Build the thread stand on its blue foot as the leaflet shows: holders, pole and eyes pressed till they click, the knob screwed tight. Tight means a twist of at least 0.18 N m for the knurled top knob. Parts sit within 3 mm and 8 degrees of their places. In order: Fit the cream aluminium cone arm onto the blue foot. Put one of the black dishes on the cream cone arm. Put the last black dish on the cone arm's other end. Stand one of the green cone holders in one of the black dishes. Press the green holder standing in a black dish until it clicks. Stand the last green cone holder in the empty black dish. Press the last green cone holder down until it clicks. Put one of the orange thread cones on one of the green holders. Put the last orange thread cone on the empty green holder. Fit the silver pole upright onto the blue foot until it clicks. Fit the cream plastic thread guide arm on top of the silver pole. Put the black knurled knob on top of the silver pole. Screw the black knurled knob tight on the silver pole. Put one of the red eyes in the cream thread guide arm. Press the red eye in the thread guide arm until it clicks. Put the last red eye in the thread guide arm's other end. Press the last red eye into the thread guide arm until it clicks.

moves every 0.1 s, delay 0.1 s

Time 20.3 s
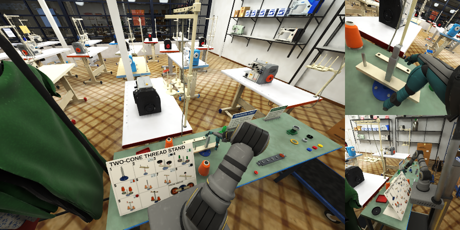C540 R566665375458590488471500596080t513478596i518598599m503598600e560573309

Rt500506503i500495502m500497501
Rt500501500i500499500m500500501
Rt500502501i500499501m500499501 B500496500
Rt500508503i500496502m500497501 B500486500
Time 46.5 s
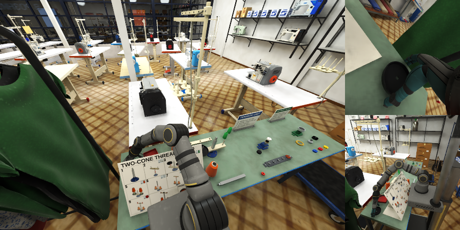C540 R429690342500600500411500455080t513481598i518598599m503598601e503591329

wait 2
Rt500504503i500496503m500495503
hold
Ri500494503m500495503
Rt500503501i500493504m500495503
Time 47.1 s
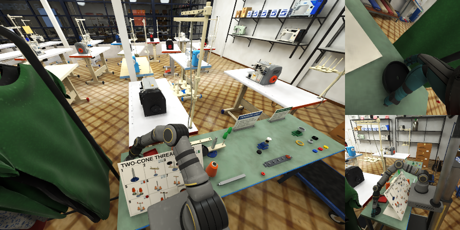C540 R429690342500600500411500455080t513483601i518595601m503594603e503591329

Rt500507503i500494503m500495502
Rm500495501
Ri500496501m500495500
Rt500505502i500496501m500495500
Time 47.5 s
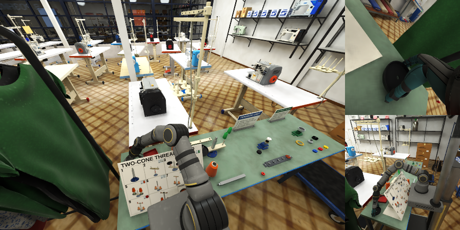C540 R429690342500600500411500455080t513489603i518589604m503588605e503591329

Rt500499500i500501500m500495500
Rm500499500
Rt500505502i500494502m500499501
Rt500512503i499490502m500498500
